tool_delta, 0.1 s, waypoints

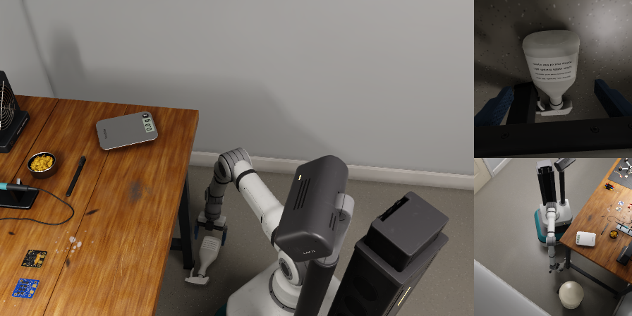R -65 1640 1065, -8 94 -34, 97 0 -24, 110. Camera 1736, 2 73 69, 100 -3 0

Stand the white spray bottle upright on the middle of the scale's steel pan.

R501501550
